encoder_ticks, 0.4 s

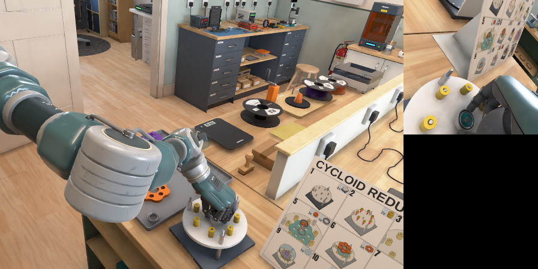R joints 96 85 -124 116 -142 75 -68, 424 -456 88, 2 -1 -100, 43 -90 2, 17, tips 16 25 124, 15 69 125, 6 45 63, -10 43 56, -22 42 51. Torso joints 775. Base. Camera -46 -775 659, 65 56 -51, 70 -70 12
3145,3019,642,3365,434,2898,1271,17,16,25,124,15,69,125,6,45,63,-10,43,56,-22,42,51,775,0,0,2048

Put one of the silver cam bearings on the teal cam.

3164,2989,685,3417,481,2999,1303,28,16,15,124,15,78,125,6,44,67,-10,43,58,-21,41,52,775,0,0,2048
